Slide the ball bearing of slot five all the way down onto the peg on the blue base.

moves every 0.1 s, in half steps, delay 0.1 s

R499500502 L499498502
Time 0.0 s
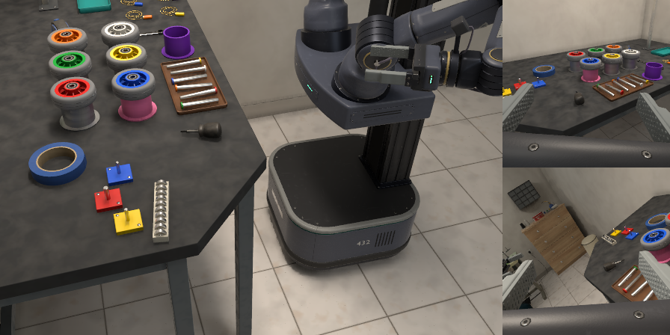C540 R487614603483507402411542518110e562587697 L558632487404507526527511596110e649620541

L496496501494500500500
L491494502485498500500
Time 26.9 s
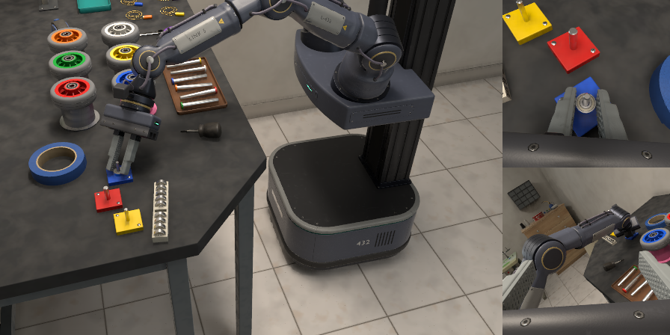C540 R487614603483507402411542518110e562587697 L432684464474570434407500537021e513623542

L502500501500500500500
hold
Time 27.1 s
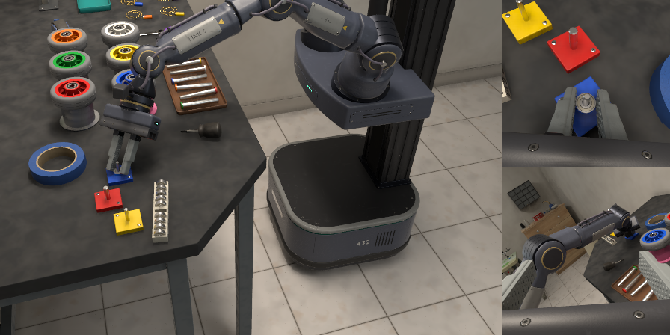C540 R486614603483507402411542518110e562587697 L432685464474571434407500537021e513623541

hold
hold
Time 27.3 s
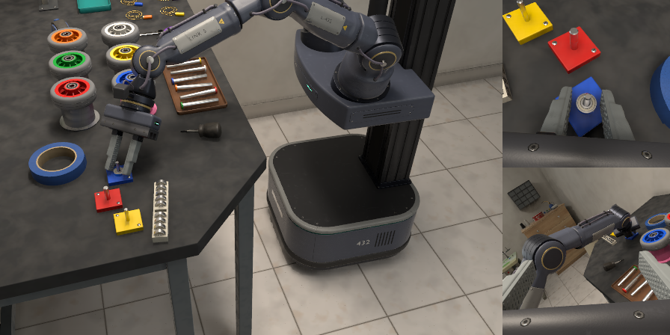C540 R487614603483507402411542518110e562587697 L432684464474570434407500537030e513623542

L501494502
L503482505
L506458514500500500503
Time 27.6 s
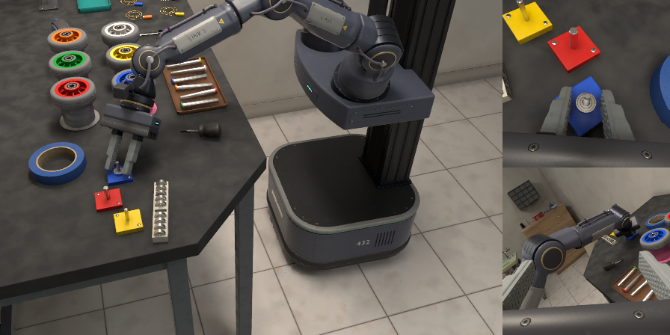C540 R486614603483507402411542518110e562587697 L432684464474571434407500537030e513623542

L511432526
L516416538500500500518
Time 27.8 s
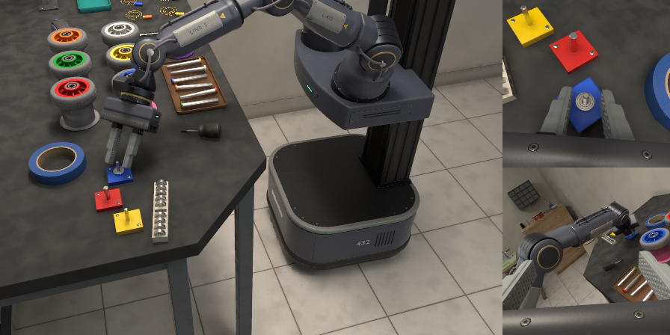C540 R486614603483507402411542518110e562587697 L433679466474571434407500537030e514621542

L522412548
L523420548500500500522
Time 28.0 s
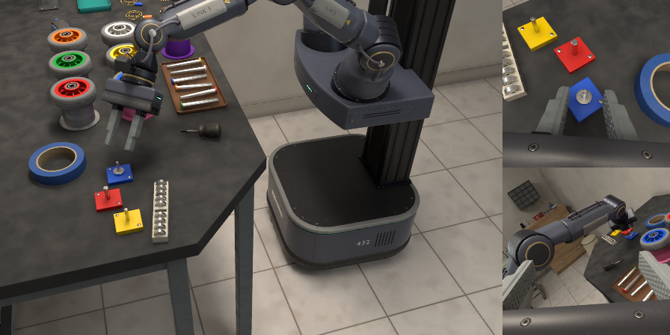C540 R487614603483507402411542518110e562587697 L434670470474571434407500537043e517615545

L522430548
L516448538
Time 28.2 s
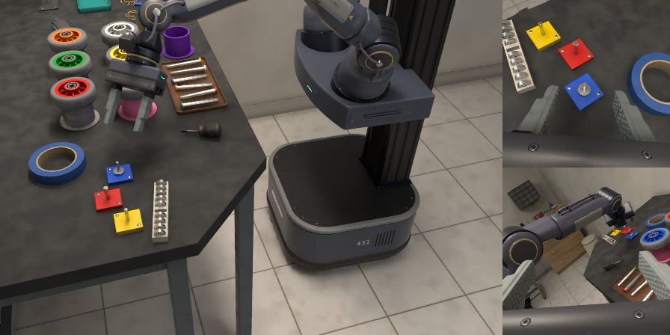C540 R487614603483507402411542518110e562587697 L436664474474571434407500537058e521609548

L512466524
L509482513
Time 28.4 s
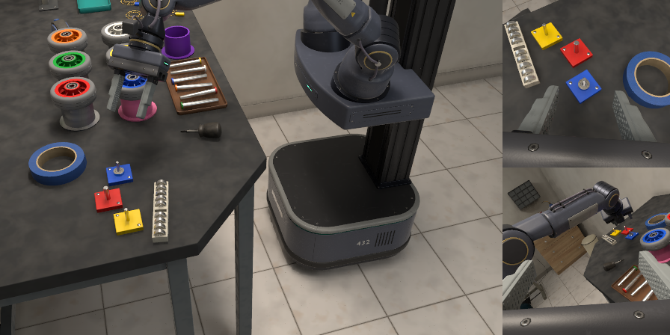C540 R487614603483507402411542518110e562587697 L438657479474571434407500537058e523606550

L505492506
L501498502500500500503
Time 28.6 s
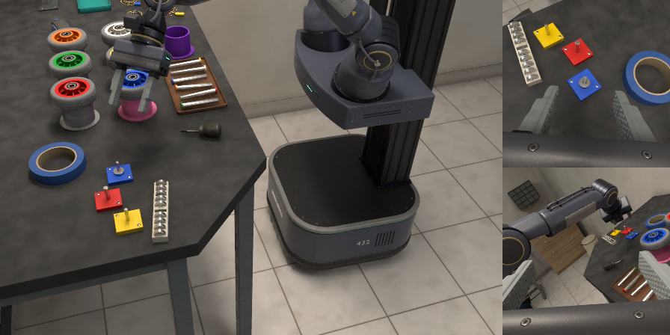C540 R486614603483507402411542518110e562587697 L439656480474571434407500537058e525604551

hold
hold
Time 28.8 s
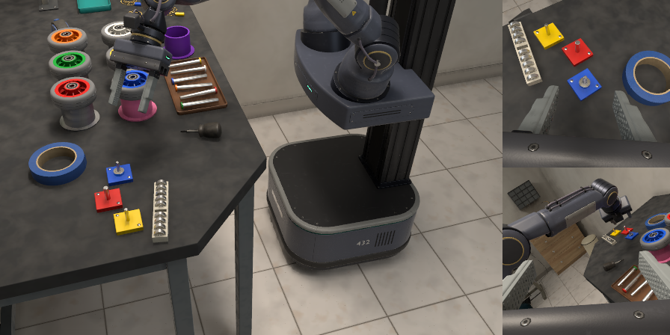C540 R486614603483507402411542518110e562587697 L438656480474571434407500537058e525604551

hold
hold
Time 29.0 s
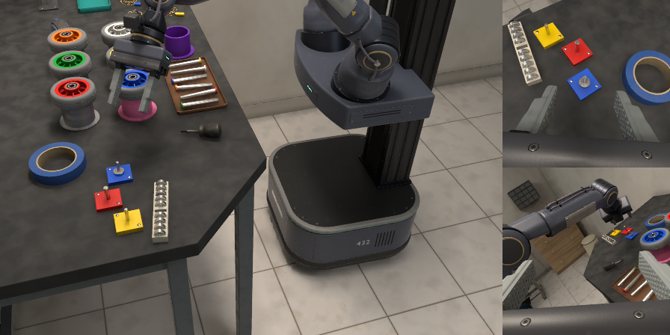C540 R486614603483507402411542518110e562587697 L438656480474571434407500537061e525604551

hold
hold
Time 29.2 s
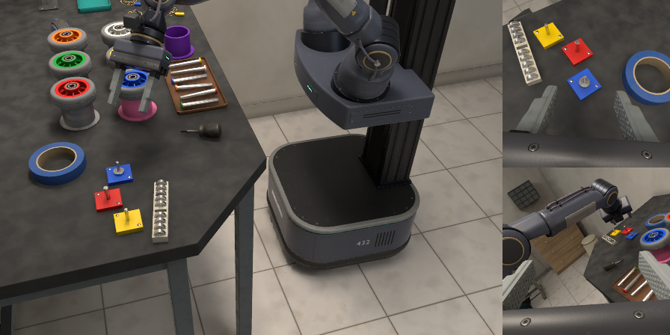C540 R486614603483507402411542518110e562587697 L438656480474571434407500537061e525604551

hold
hold
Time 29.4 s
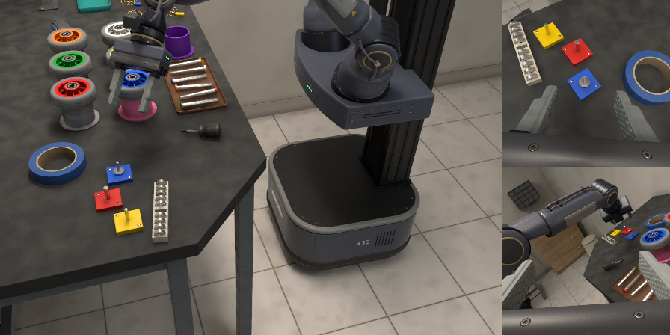C540 R486614603483507402411542518110e562587697 L438656480474571434407500537061e525604551

hold
hold
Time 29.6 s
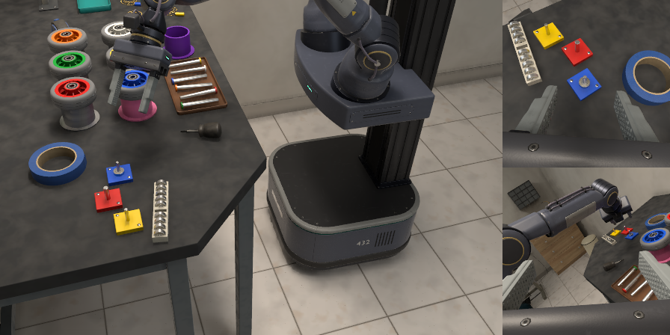C540 R486614603483507402411542518110e562587697 L438656480474571434407500537061e525604551

done
